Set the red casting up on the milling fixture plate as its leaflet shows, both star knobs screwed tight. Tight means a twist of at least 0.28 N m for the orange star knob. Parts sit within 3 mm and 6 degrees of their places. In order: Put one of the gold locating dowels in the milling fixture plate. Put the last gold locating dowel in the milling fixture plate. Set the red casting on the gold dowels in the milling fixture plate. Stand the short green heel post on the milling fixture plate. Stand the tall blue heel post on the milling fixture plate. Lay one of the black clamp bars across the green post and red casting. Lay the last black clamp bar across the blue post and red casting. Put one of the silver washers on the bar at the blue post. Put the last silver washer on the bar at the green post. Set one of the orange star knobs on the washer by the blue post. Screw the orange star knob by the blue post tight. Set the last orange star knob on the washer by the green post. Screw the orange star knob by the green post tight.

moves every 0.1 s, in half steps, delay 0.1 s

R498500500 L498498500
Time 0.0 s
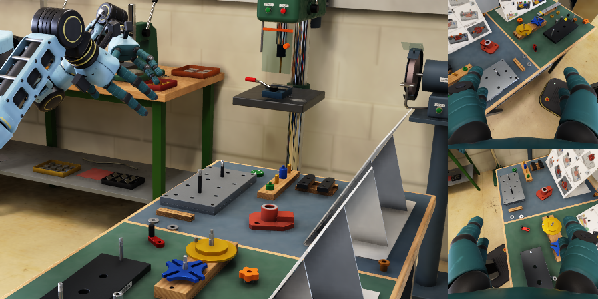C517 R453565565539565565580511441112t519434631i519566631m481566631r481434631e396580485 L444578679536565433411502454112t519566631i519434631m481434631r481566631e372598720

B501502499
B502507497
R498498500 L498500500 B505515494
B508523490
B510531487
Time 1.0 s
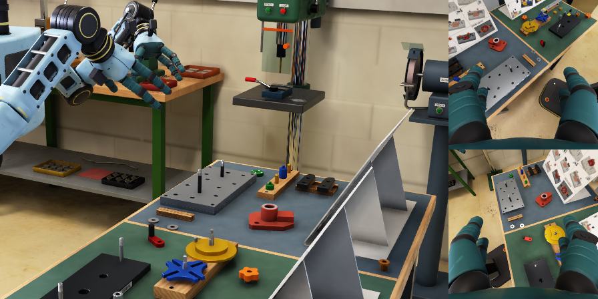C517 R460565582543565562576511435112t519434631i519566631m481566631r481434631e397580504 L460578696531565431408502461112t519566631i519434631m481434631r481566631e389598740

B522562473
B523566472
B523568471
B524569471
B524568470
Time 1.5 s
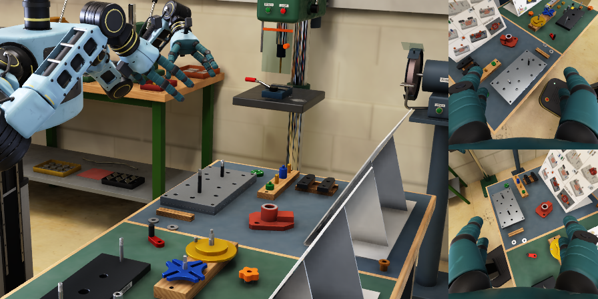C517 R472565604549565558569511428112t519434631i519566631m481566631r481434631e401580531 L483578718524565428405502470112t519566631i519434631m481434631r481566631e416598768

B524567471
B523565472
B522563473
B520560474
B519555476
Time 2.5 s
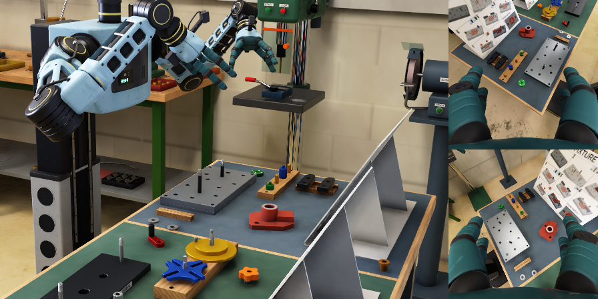C517 R497565638558565548556511418112t519434631i519566631m481566631r481434631e415580579 L527579748511565425401502487112t519566631i519434631m481434631r481566631e471598809

B505516493
hold
hold
hold
hold
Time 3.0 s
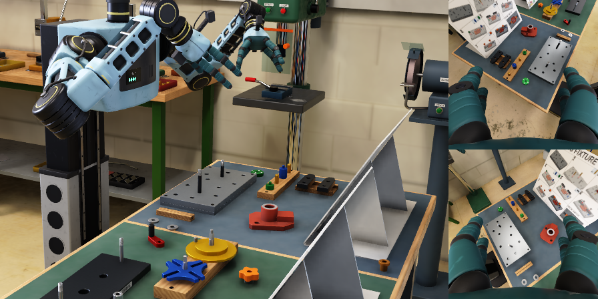C517 R499565640559565547554511417112t519434631i519566631m481566631r481434631e417580585 L531578750510565425401502488112t519566631i519434631m481434631r481566631e478598814

hold
hold
hold
hold
hold
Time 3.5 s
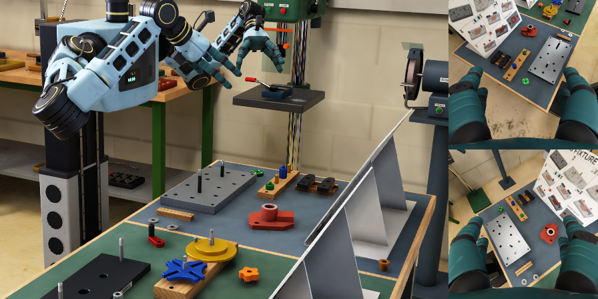C517 R499565641559565547554511417112t519434631i519566631m481566631r481434631e417580585 L531579750510565425401502488112t519566631i519434631m481434631r481566631e478598814

L501518480504498498500t500492500i500509500m500509500r500491500
L506540458508498496500t500488500i500512500m500512500r500488500
L512568430510496495500t500488500i500512500m500512500r500488500
L515584411512496495500t500489500i500511500m500511500r500489500
L517596399510496497500t500489500i500511500m500511500r500489500
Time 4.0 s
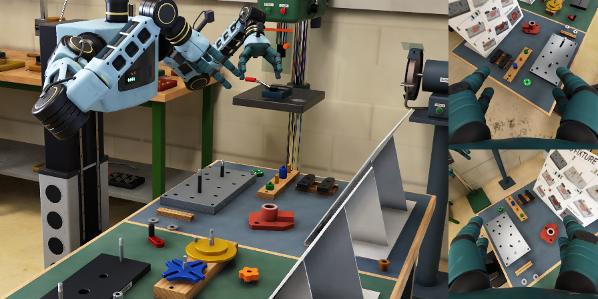C517 R499565640559565547554511417112t519434631i519566631m481566631r481434631e417580585 L532585743512568428401504487093t519554631i519445631m481445631r481555631e478599814

L517602395510498499500t500489500i500511500m500511500r500489500
L517604393508500500500t500489500i500511500m500511500r500489500
L517604393506500502500t500489500i500511500m500511500r500489500
L517604395506500502500t500489500i500511500m500511500r500489500
L519606397506500502500t500488500i500511500m500511500r500489500e564506459
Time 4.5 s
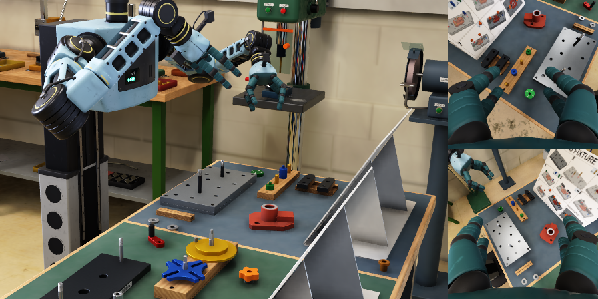C517 R499565640559565547554511417112t519434631i519566631m481566631r481434631e417580585 L536605722512573433401504487061t519537631i519460631m481460631r481540631e483594814

L519606399508498502500t500488500i500512500m500512500r500488500e560546431
L519606395508500504500t500487500i500512500m500512500r500488500
L520604391512500505500t500494500i500513500m500513500r500487500
L517600393514500505500t500494500i500506500m500506500r500494500
L513586405516500503500i500506500m500506500r500494500
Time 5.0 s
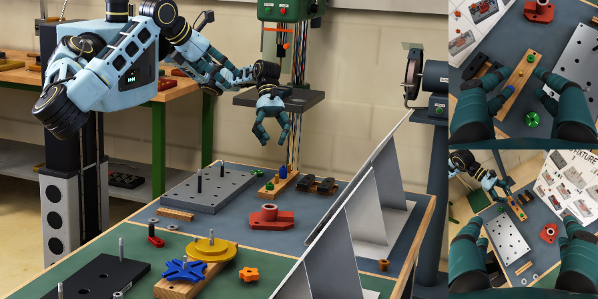C517 R499565640559565547554511417112t519434631i519566631m481566631r481434631e417580585 L541627702509577437401501487029t519522631i519477632m481477632r481523632e495601801

L510568424514500503500t500492498i500510497m500510497r500490497
L504542454510500501500t500499500i500503500m500503500r500498500
L501522478t500501500
L498508494i500497501m500497501r500503501
hold
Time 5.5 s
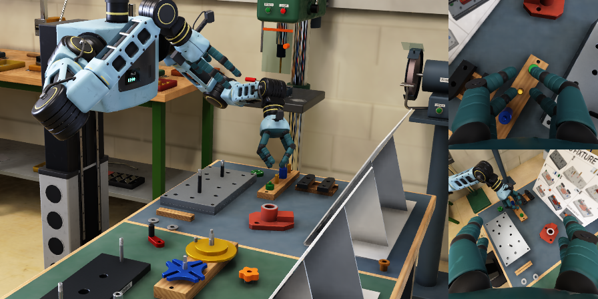C517 R499565640559565547554511417112t519434631i519566631m481566631r481434631e417580585 L543638690507582443401500488020t519518631i519482631m481482631r481518631e501608786

hold
hold
L504512504
L506526506
L506538508
L504542506
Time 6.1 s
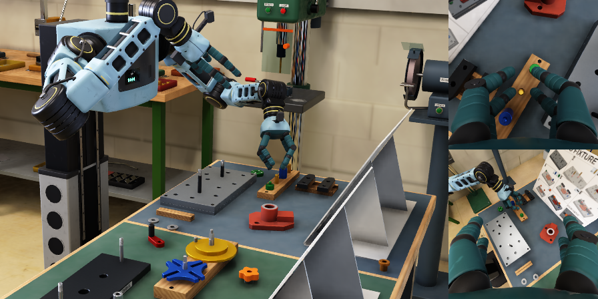C517 R499565640559565547554511417112t519434631i519566631m481566631r481434631e417580585 L544639690507582443401500488022t519519631i519481631m481481631r481519631e501608786

L502538504
L500532502t500495500i500506500m500506500r500494500
hold
Lt500495500
Lt500495500i500506500m500506500r500494500
